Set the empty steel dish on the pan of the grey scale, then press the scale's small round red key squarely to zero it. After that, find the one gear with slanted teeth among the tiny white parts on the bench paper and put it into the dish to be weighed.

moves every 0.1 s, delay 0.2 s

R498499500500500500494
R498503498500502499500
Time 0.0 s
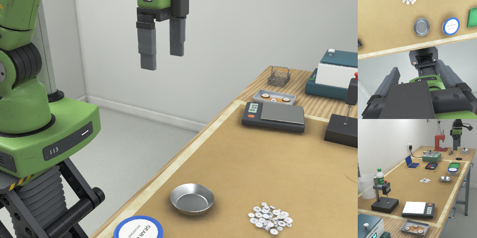C526 R490552410500600500452500412094e430490434

R497510495501504498484
R497519492503508496500
R496525489504513494480
R496527489504516492500
R496525490504516492492
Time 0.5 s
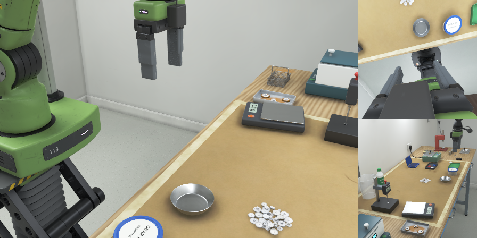C526 R490558408503600502445504417072e430490433

R497523491504516492500
R497522491505516492493
R497521491505517492500
R497520491505517492494
R498520491504516492500
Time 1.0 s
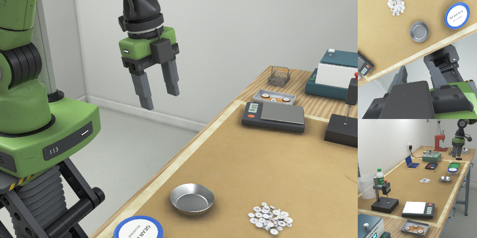C526 R489571403518598507425519436055e427489430

R498520491504516493492
R497520490504516493500
R497520490504516492492
R497520490504516492500
R498522490505517492490
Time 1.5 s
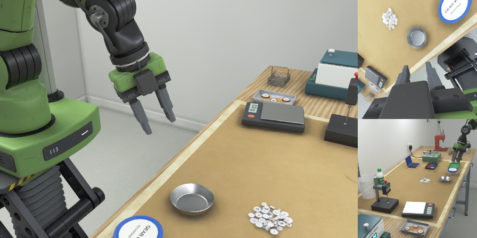C526 R488582399533594507414533462035e427490427

R498525489505517492500
R498528488504516492495
R499530488503513493500
R500532489503510495500
R502532490502506497500
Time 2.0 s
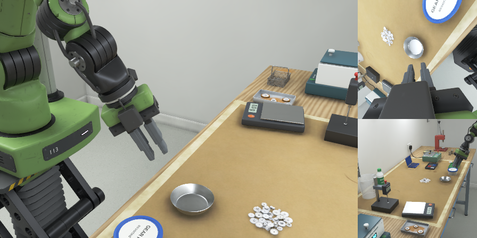C526 R488596393547588503412547491018e431493420

R505531493
R506524496
R506517499
R504508500
hold
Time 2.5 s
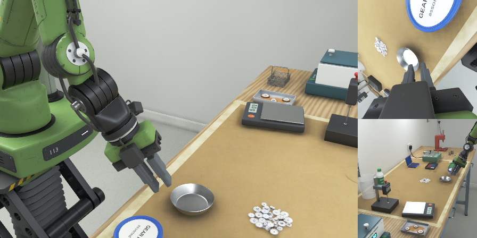C526 R490611389550586501414550498018e440503410

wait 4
R498498500
hold
R498498500
hold
hold
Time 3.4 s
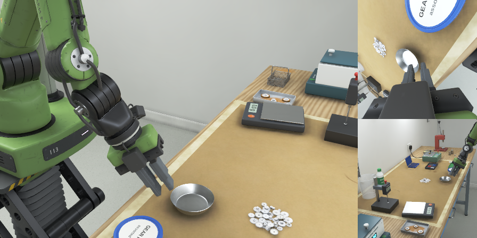C526 R491612389550586501414550498018e442505409

R502504500
R504509500
R506513501
R506513500
R506511500
R504509500
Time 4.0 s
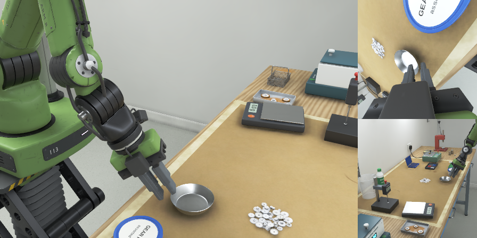C526 R493616389550586501414550498018e444507408

R502505501
hold
hold
R499498500500500500482
hold
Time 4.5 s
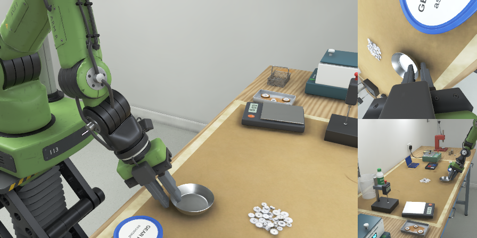C526 R495620389550586501414550498018e447511406

hold
hold
R499499500
hold
hold
hold
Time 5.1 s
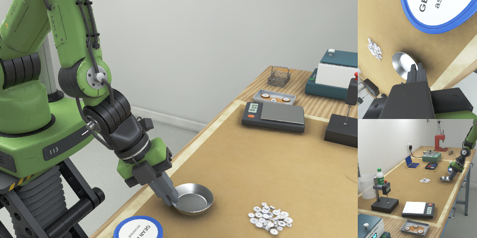C526 R495620389550586501414550498004e447511407

R499491500
R500482501
R504469506500499500500
R508462513
R516466524500498500500
R524476534500498500500
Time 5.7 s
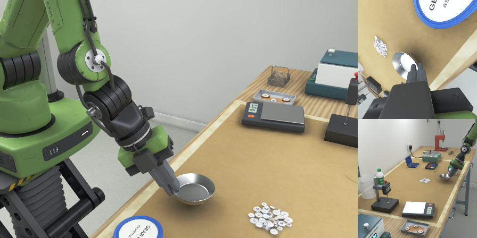C526 R496611391550587502414550498004e444506410

R531488542500498500500
R533495545500498500500
R534499547500497499500e518504528
R533499547500497499500e518506528
R533499547499497500500e517507526
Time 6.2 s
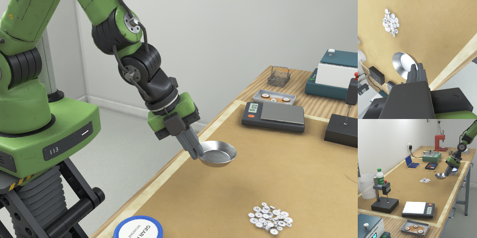C526 R510603410549587504413550495004e445500423

R533498546499497500500e516509523
R533498546500497499500e516511523
R533499547501497499500
R533498547500497499500
R533498546500497500500
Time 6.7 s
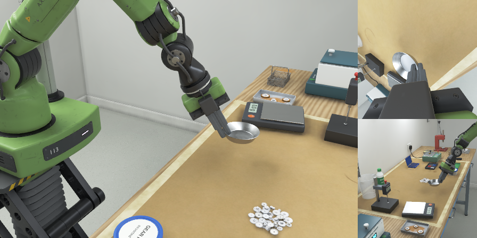C526 R528603434549587506414550490004e453504436

R533498546500497500500
R533499546
R533498546500498499500
R533498546500498499500
R531498543500498499500
